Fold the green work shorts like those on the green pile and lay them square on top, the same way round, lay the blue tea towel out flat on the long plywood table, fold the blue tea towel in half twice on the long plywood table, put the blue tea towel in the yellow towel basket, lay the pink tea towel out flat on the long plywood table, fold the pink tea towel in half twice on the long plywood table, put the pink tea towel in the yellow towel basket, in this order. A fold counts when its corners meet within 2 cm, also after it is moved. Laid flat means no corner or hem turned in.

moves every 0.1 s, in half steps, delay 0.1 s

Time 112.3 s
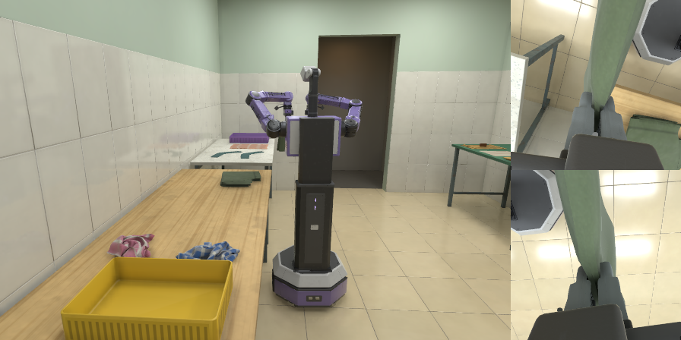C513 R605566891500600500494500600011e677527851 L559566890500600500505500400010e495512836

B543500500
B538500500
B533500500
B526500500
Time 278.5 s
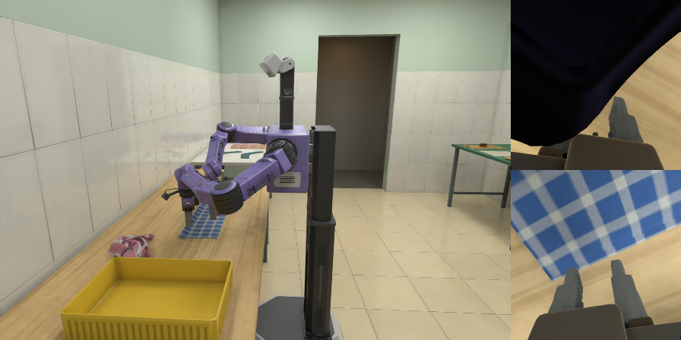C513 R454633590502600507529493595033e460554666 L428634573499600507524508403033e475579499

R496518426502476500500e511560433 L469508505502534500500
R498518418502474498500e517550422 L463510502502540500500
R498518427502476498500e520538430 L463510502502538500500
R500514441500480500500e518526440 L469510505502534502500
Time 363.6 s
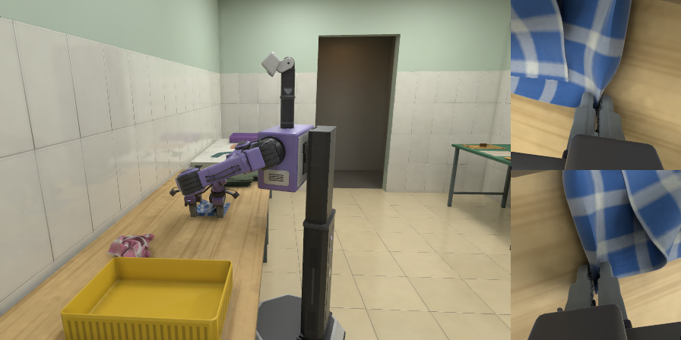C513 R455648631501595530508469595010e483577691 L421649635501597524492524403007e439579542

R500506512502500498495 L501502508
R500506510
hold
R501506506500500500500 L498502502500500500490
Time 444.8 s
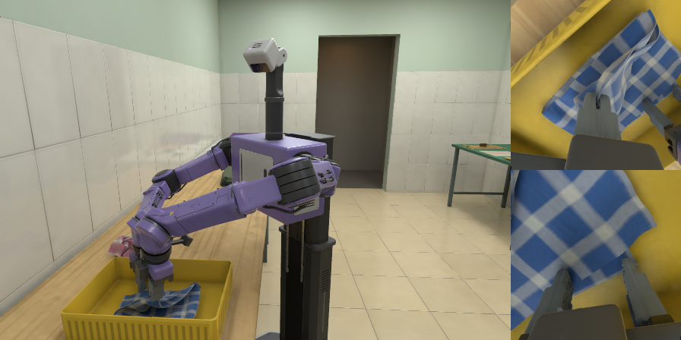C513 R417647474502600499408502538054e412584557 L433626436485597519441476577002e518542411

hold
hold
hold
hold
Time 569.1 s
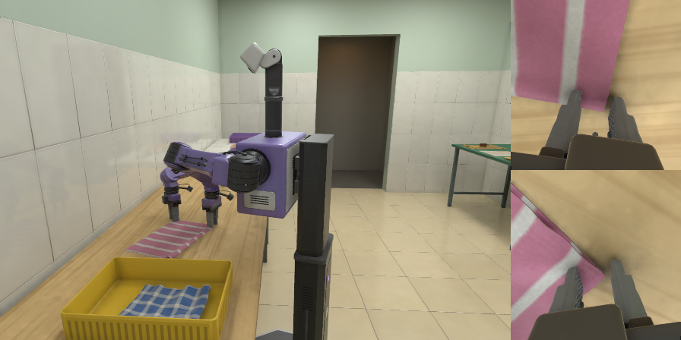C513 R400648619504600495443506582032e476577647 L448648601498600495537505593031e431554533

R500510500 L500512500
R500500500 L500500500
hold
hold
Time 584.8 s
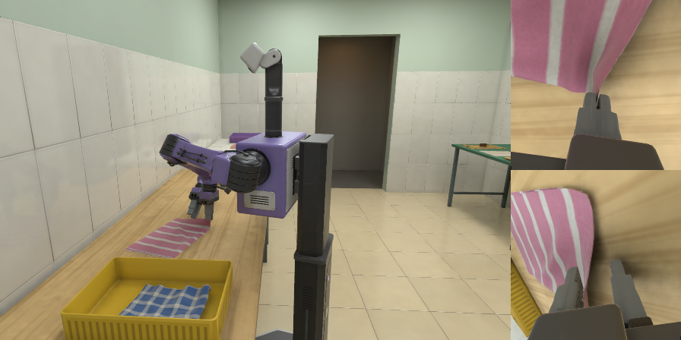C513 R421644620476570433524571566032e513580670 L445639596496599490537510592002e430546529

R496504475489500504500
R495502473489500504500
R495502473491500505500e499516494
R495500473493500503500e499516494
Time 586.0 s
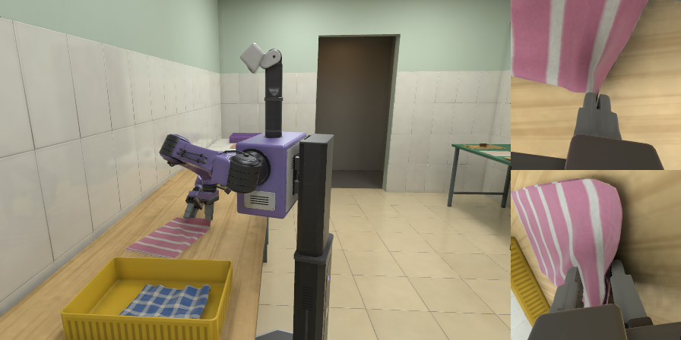C513 R418644609474564428522576561032e510584668 L445639596496599490537510592002e430546529

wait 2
R496498501
R493498503
R485498506
R481500507
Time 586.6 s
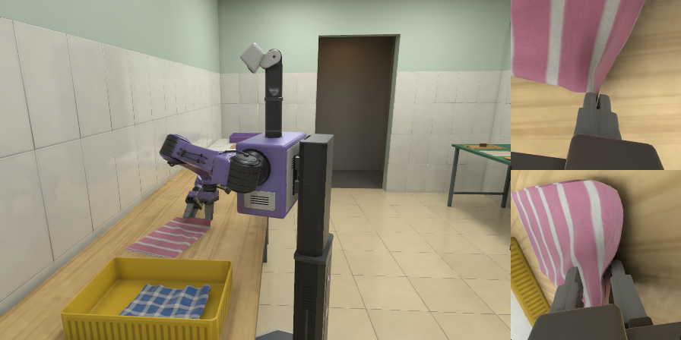C513 R417644609474564428522576561032e510584667 L445639596496599490537510592002e430546529

R474500510
R470500511
R467500513
R467500513
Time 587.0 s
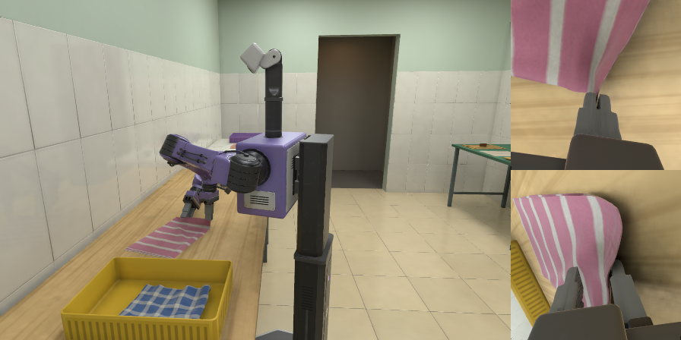C513 R414644611474564428522577560032e507585666 L445639596496599490537510592002e430546529

R467500513
R465500512
R467498513e476508484
R470500511
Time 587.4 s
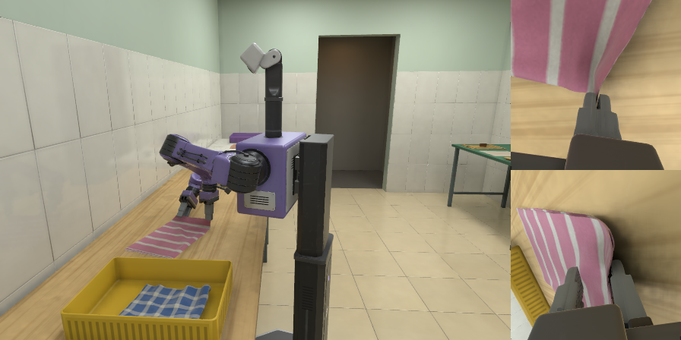C513 R409644613474564428522577560032e503585664 L445639596496599490537510592002e430546529

R476500510
R483500507
hold
hold
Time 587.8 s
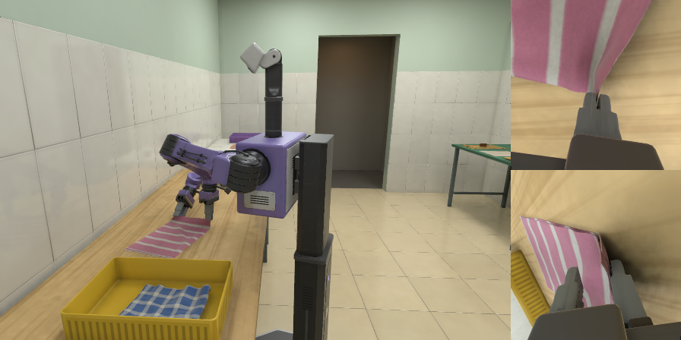C513 R404644615474564428522577560032e499586662 L445639596496599490537510592002e430546529

hold
hold
R502502502500502502494
R502506502500502502487
R503508505
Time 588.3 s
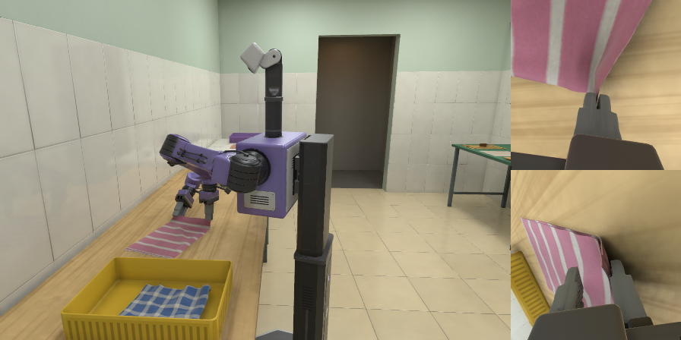C513 R404644615474564428522577560032e499586662 L445639596496599490537510592002e430546529

R503506505500500500493
R503506507
R503506507500500500496
R503508507
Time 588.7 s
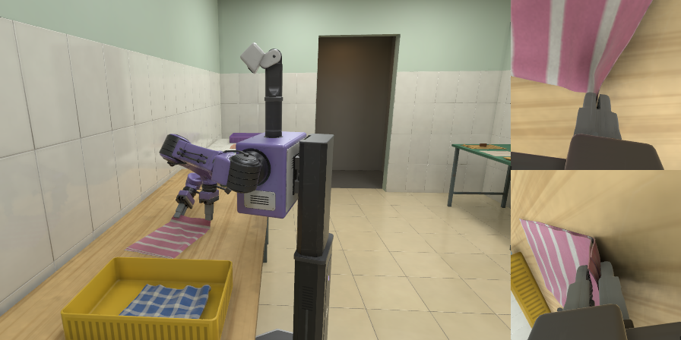C513 R404645616473564428522577560012e500587662 L445639596496599490537510592002e430546529

R501508504500500500495
R501506504
R501506504
hold
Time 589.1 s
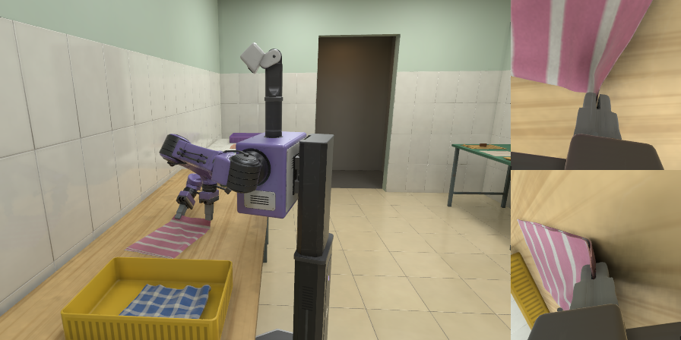C513 R405646616473564428522577560003e500587662 L445639596496599490537510592002e430546529

hold
hold
R500498498
R498496498502500498500
R497492495504500499500
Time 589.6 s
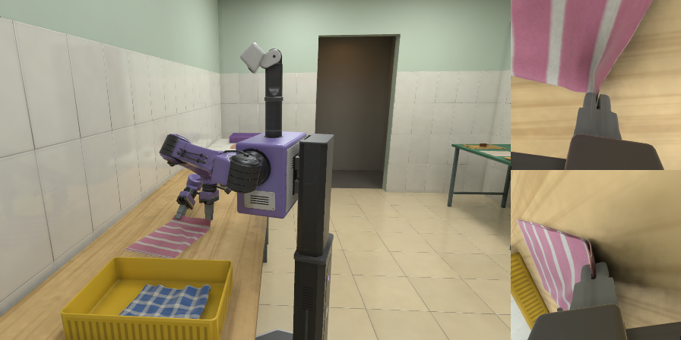C513 R405647617473564428522577560003e500587662 L445639596496599491537510592002e430546529

R493486493507500497500 L500498498500498498500
R490478488507500497500 L498496498
R487472484509500497500 L499494496
R484468477511500496500 L497490491500498500500
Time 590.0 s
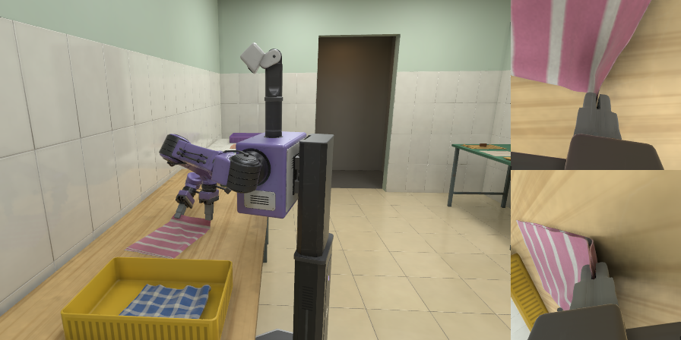C513 R404644616474566430523575562003e498585662 L445638596497599491537510592002e429545528

R482464473513500496500 L498488489500496500500
R481462470513500496500 L496486487
R481460468513500494500e473478493 L494484485502496498500
R479460466515500494500 L493480481
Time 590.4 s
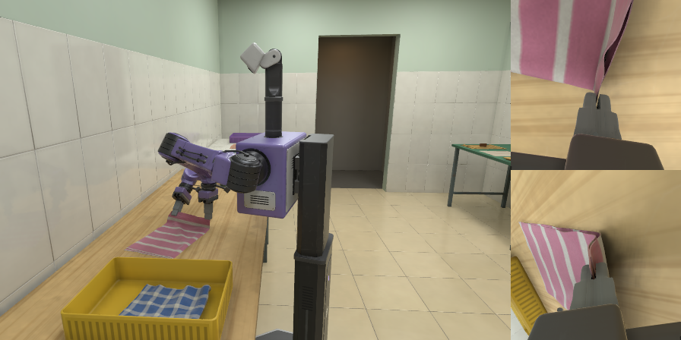C513 R402640612475571434524571566003e496582662 L445637595497600491536510593002e429544527

R480458462519500493500 L490476476
R479456458524500492500 L487468467502500498500
R479454454528500491500 L483462458502500498500e479472446
R478454450530500489500 L478456450502500498500e477470435
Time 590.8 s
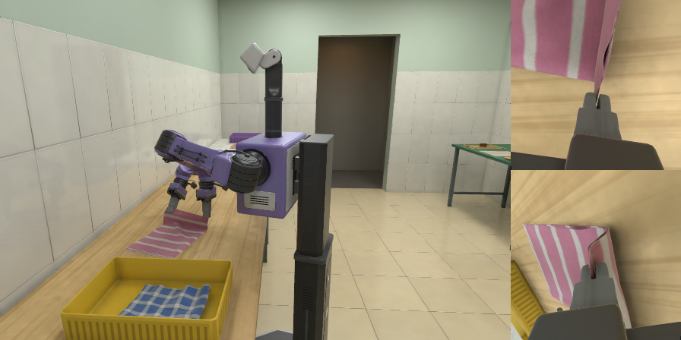C513 R398634607478577440527563573003e491577661 L443633592497600492535508593002e427541523

R479454448530500489500 L477454443502500498500
R478460450530500489500 L475456443502500498500
R480464452528502491500 L477462445502500498500
R479468454526502490500e446462450 L479468448502500498500
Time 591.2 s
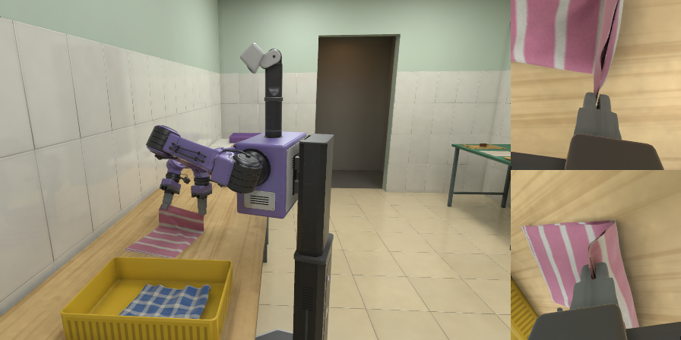C513 R395626598484588455530548582003e480568654 L439626582498600494535506594002e423535510

R479472454524502492500e452470449 L480474450503502496500
R479476454524500492500 L480476452505502497500
R481478454521500494500 L481478454e489494435
R481480456521500494500 L481482456504500499500
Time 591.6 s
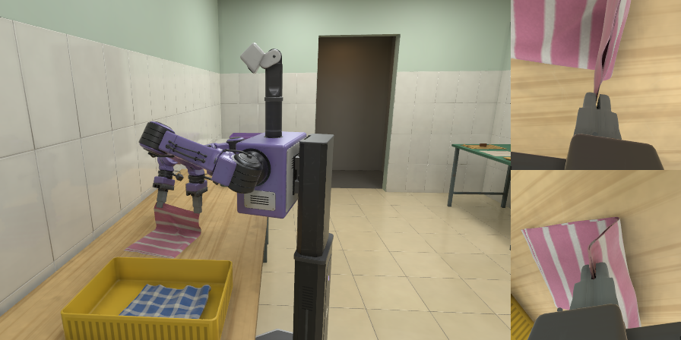C513 R392622592487593465533537587003e474564648 L436622576499600496536504593002e422532503

R484484461519500493500 L483484458
R485488467517500495500 L486488465502500498500
R489492472515502494500 L489492472502500498500
R491496480 L492496478
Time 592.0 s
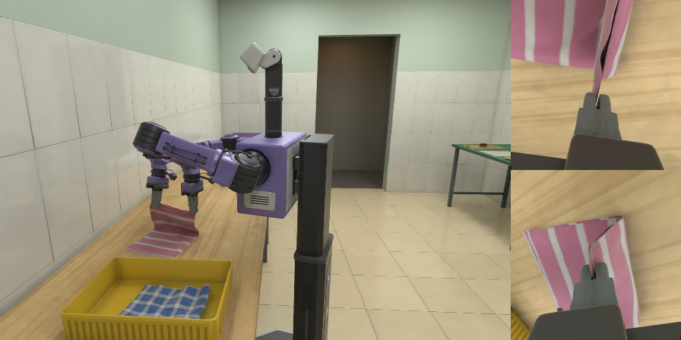C513 R389619585491597476534525591003e467559637 L433619569500600499536501593002e421531492

R494498487509500497500 L494498485
hold
hold
hold
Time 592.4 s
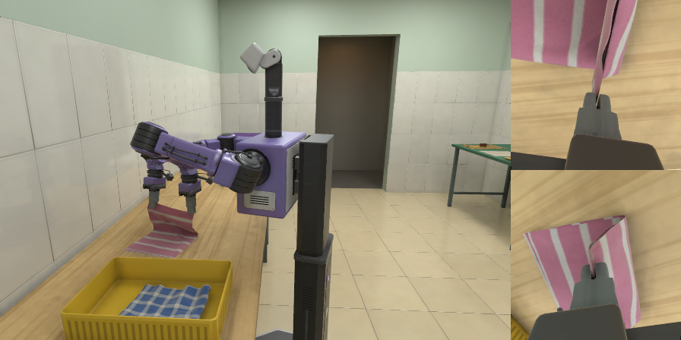C513 R388619582493598480535521591003e465558634 L432619566500600499536501593002e421531490

hold
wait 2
R502500502 L502500502 B500500501
R502500502500502500500 B500500503
R501500504 L502500502500502500500 B500500505
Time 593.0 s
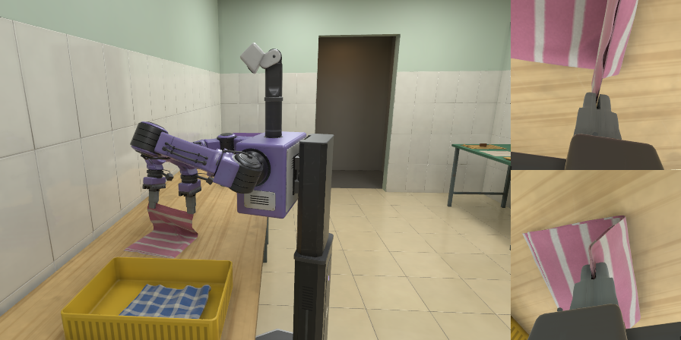C513 R388619582493598481534520592003e465558634 L432619566500600499536501593002e421531490

R501500506 L501500504 B500500506
R503500509500502500500 L501500504 B500500508
R504500513 L503500509500502500500 B500500509
R505498517500504500500 L504500511500504500500 B500500511
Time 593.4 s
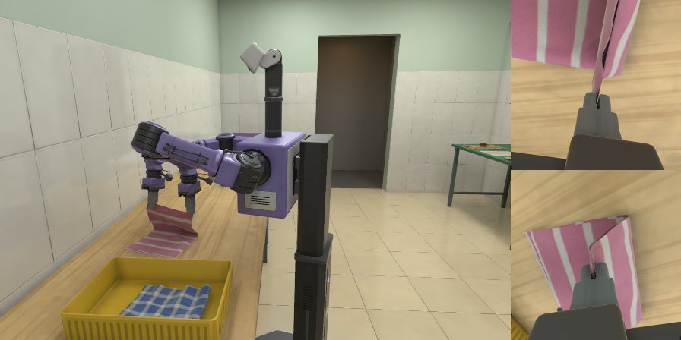C513 R388619581493598481534521592003e464558634 L432619565500600499535501594002e422531489

R506498521500504500500 L506500515 B500500512
R508500524500506500500 L505500517500506500500 B500500514
R509500528500506500500e512504524 L507498519502506500500e498510514 B500500515
R509500532500506500500 L506498521502506500500 B500500517
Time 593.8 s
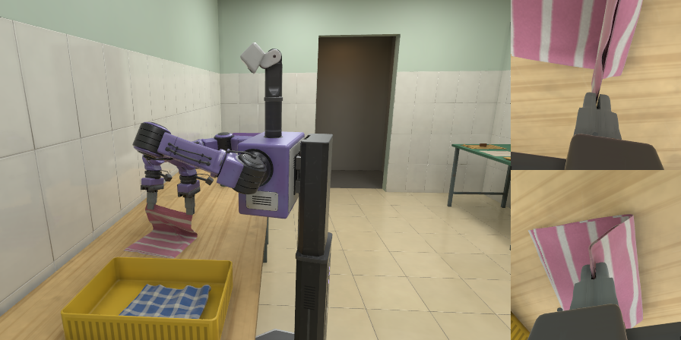C513 R387619579493598481532521592003e462557634 L432619564500600499533501594002e423531488

R510500536500506500500 L508500524500508500500 B500500518
R511500540500508500500 L507500528500508500500 B500500519
R513500545500510500500 L509500530500510500500 B500500520
R514500549500510500500 L509500532500510500500 B500500521
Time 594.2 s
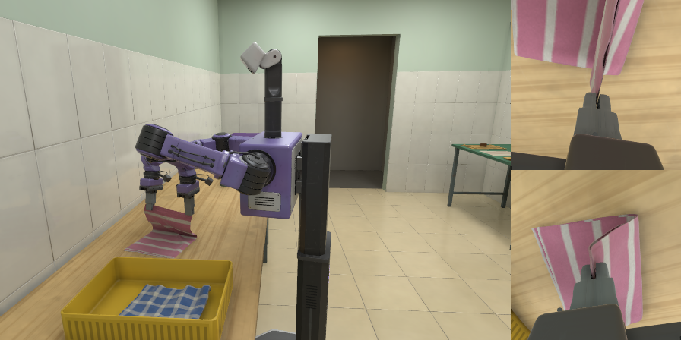C513 R386619577493598480531521593003e459557636 L431619562500600499532501595002e426533485

R516500551500510498500e523498543 L510500534500510500500 B500500522
R515498553500510498500e523500543 L510500536500510498500 B500500522
R515498555500512500500e525500545 L510500538500512498500 B500500523
R517500558500512500500e527498545 L510500538500512500500 B500500524
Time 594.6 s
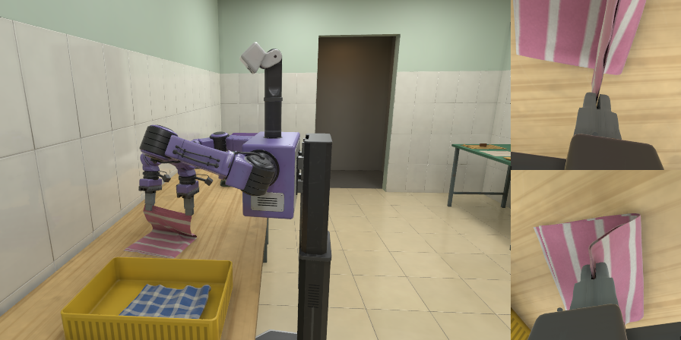C513 R386619576494598480530521593003e456557638 L431619562500600499531501595002e429533484

R516500560500512500500e528498547 L511500540500512500500 B500500525
R518500562502512500500e530496548 L511498540500512500500 B500500525
R517498564502512500500e530496548 L513498543502512500500 B500500525
R519500564500514500500e530498548 L513500545502512500500 B500500525
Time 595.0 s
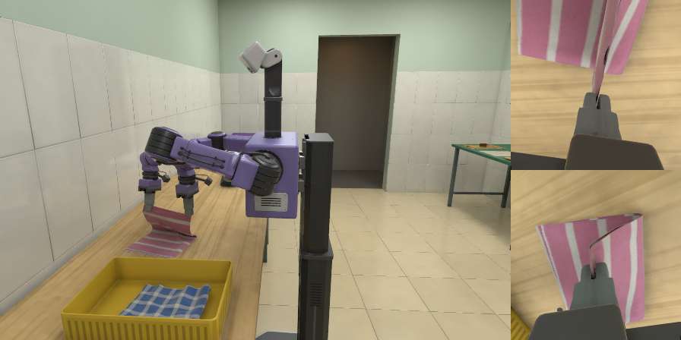C513 R386619575493598480529521593003e452556641 L431619561501600499531501595002e434534483

R519500566500514498500 L513500545500514500500 B500500525
R519500566500514498500 L511500544500514500500e499514540 B500500525
R517500566500514500500 L511500544500514500500e500514538 B500500525
R517500566500514500500 L511500544500514500500e500514538 B500500525
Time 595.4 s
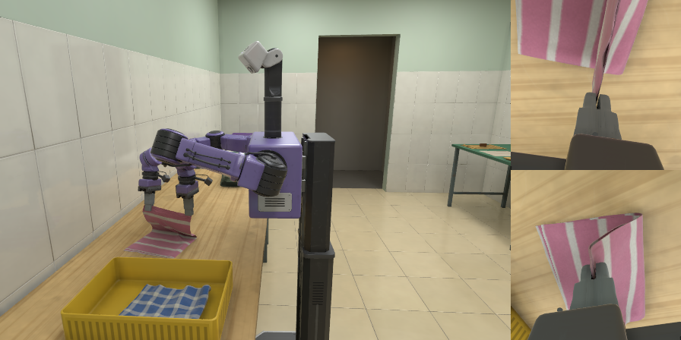C513 R386619575494598480530521593003e451556642 L431619561501600499530501595002e437535483

R519500566500514500500 L513500545500514500500e500514538 B500500524
R519500566502512500500 L513500545500514500500 B500500524
R519500566502512500500 L513500545500512500500 B500500523
R517500564500512500500 L513500543500512500500 B500500523
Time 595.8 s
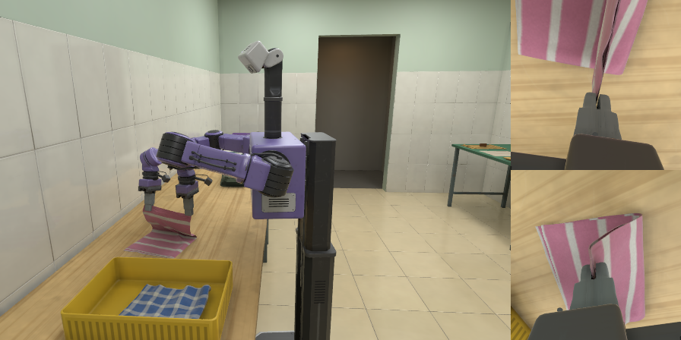C513 R386619575493598480530521593003e448555645 L431619561501600499531501595002e442538483

R518498562500514498500 L511500542502512500500 B500500522
R516500560500512498500 L511500540502512500500 B500500521
R517500558500512498500e534506538 L511500540500512500500 B500500520
R517500556500512500500 L510500538500512500500 B500500519
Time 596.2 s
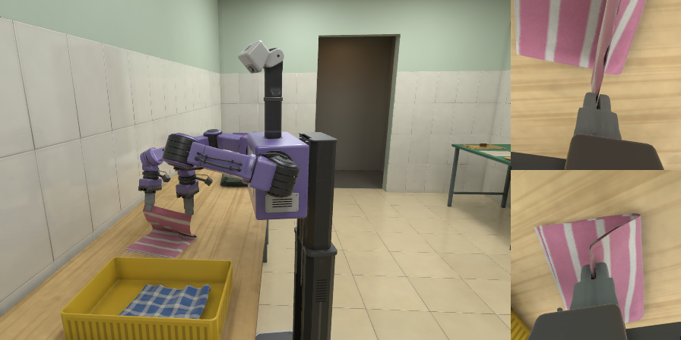C513 R386619576494598480530521593003e447555646 L431619562500600500531500595002e445539483

R515500555500512500500 L510500536500512500500 B500500517
R515500553500510500500 L510500534500512500500 B500500516
R514500549502510500500 L509498532500510500500e501510529 B500500515
R513500545502510500500 L509498530500508500500e500514524 B500500514
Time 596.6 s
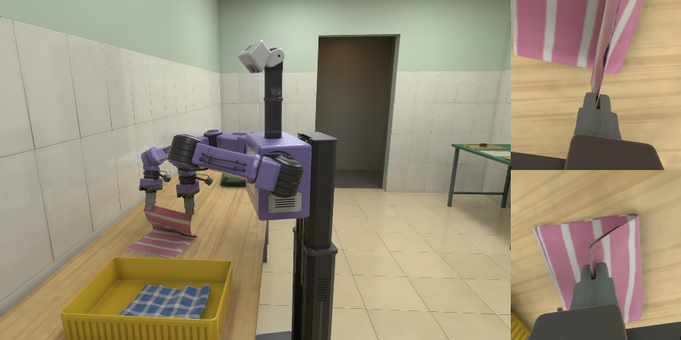C513 R387619577494598480531521593003e447556648 L431619563500600499532501595002e448540484

R511500540502508500500 L507500528500508500500e500512522 B500500512
R512500539500508500500 L508500526500508500500 B500500511
R510500536500508500500 L506500523500508500500 B500500509
R509498532 L506500521 B500500507
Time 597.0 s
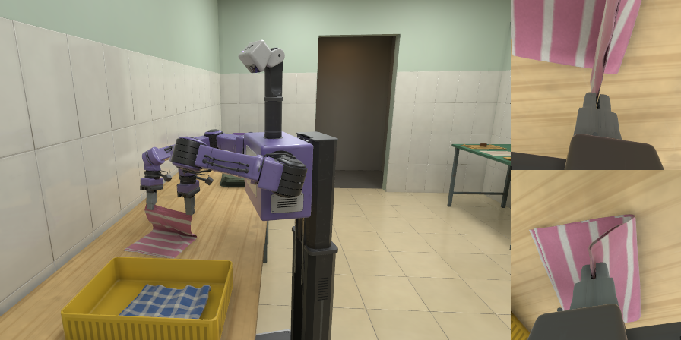C513 R387619579493598481532521592003e448555650 L432619564501600499533501594002e451541486

R507498528500506500500 L505500519500506500500 B500500506
R506498523 L506500515 B500500504
R505500517500504500500 L504500513500504500500 B500500503
R506500515 L502500511
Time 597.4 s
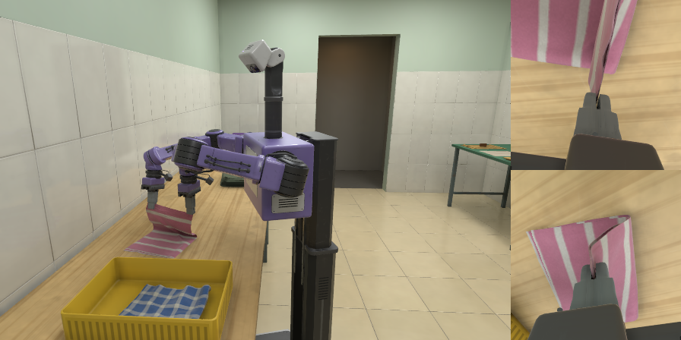C513 R388619581493598480534521592003e449555652 L432619565500600499535501594002e452542487

R504500513 L503500509500502500500
R502500511500502500500 L503500507
hold
R502500502
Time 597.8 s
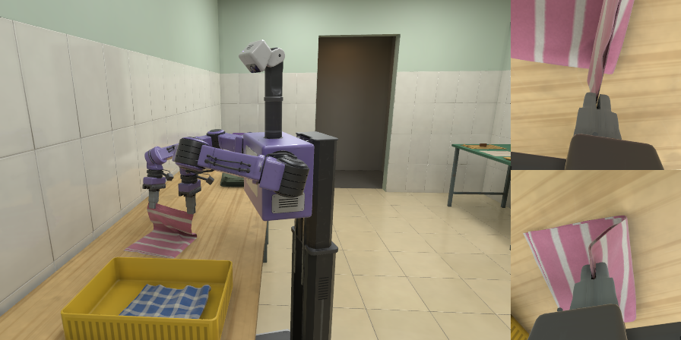C513 R388619582493598480534521592003e450555653 L432619566500600499535501594002e452542488

hold
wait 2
R499500496 L499500496
R497500493502500498500 L497500493502500500500
R493502485507500497500 L494502485504500499500
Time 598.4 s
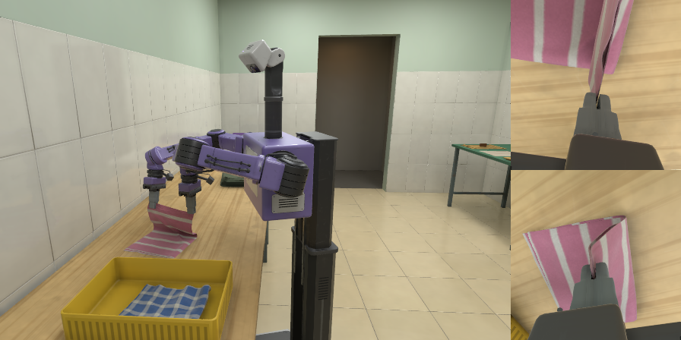C513 R388619582492598480535521591003e451555653 L432619566500600499536501593002e452542488

R490502476511500498500 L492504476507500497500
R486506465515498496500 L486506465509498497500
R483508458517498495500 L483510458509498495500
R481512454519498493500 L481514454511498496500
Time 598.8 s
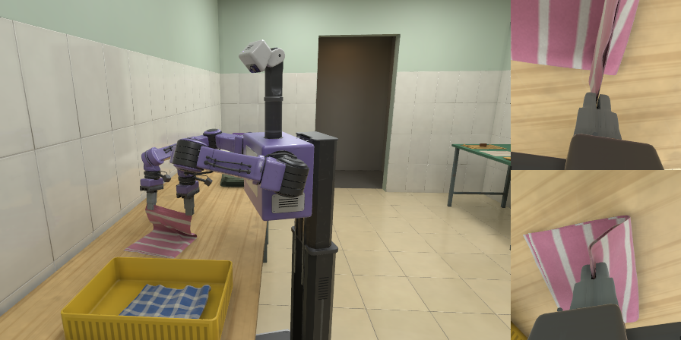C513 R386620578495599487535514593003e444554647 L430620562501600503535496594002e451543482

R480516452521500494500 L482518452511498496500e495522436
R480520452521500494500 L482520450513498496500
R480522452521500494500 L482522450513498496500
R482522450521498494500 L482524450513500494500
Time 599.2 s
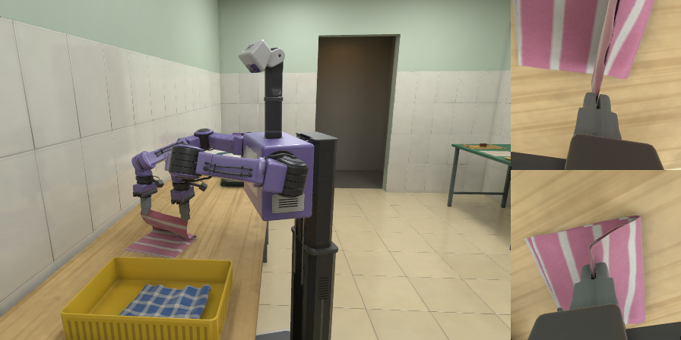C513 R383622572499600496535504594003e438553639 L428622555503600509534491594002e450545475

R482526452521498494500 L484528453513500494500
R482532452519498493500e460510416 L482534452515500494500
R484538453519500493500e464516415 L484540453515500494500
R484542453519500493500e468524413 L484544453515500494500
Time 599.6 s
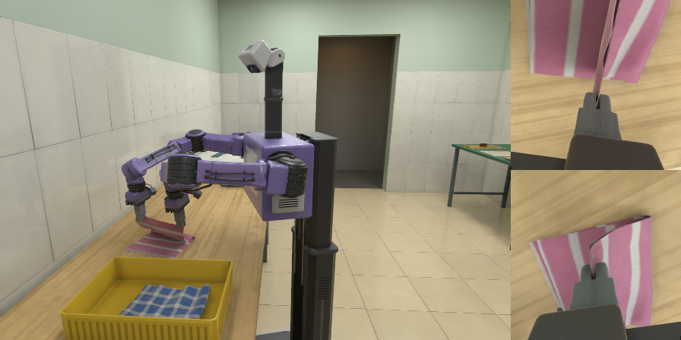C513 R381627564503600508534492594003e430553626 L425627548506598516534483593002e451549465

R485544455519500495500 L485544455515500494500
R487544459517500495500 L487544459515500494500
R488542465517500497500 L488542463513500494500e514546456
R489538470515500496500 L489540470513500496500
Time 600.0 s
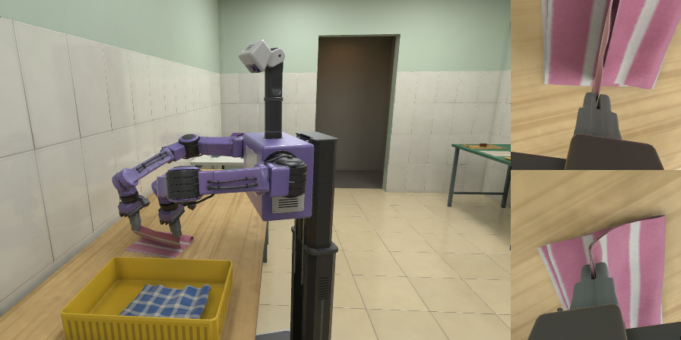C513 R378633557506598517534481592003e425557613 L422633541509597524533474591002e452556456

R490536474513500496500 L491538472511500496500
R492534476511500496500 L492536476511500496500
R494532479511500496500 L494532479511500496500
R494528485509500497500 L495528483511500498500
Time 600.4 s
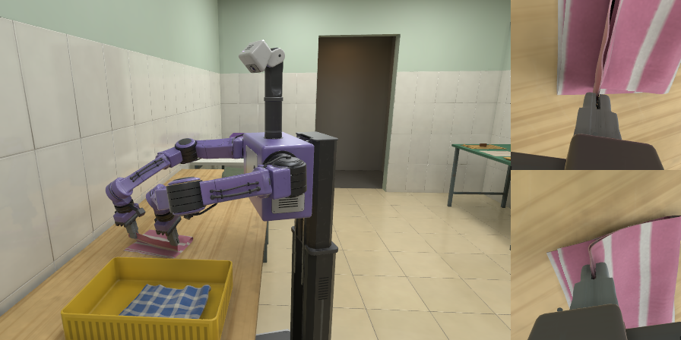C513 R377640553509596525533473591003e424561600 L421640537512594531532467589002e454563450

R496522489509500497500 L498522487509500497500
R497516493506500499500 L499516494
R499510496 L501510496504500499500
R498506498 L500506498
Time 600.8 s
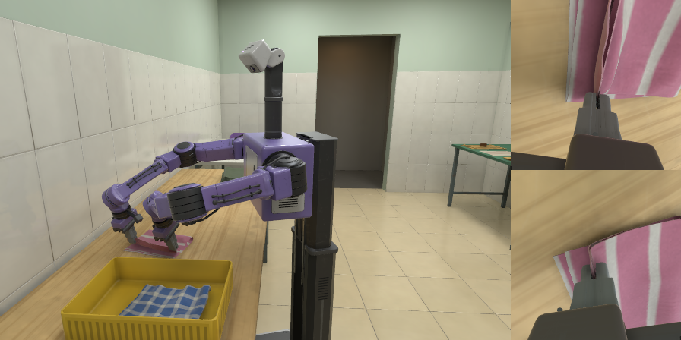C513 R376643551510595528533470589003e424563595 L420643535512593534532463587002e455566448

hold
hold
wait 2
R500502500 L500502498500500498500
R500504498502500498500 L501504496502500498500
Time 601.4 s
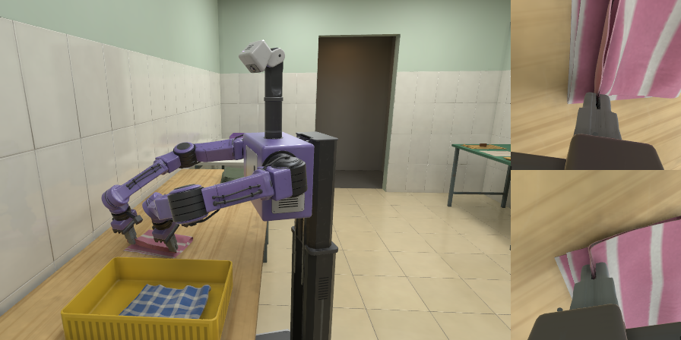C513 R376643551510595529533469589003e424563594 L420643535512593535532463587002e456566448

R499506494 L499508492505500497500
R499508492504500499500 L498510489507500497500
R499510492504498499500 L498512487507500495500
R499512492504498499500 L498512486509500495500
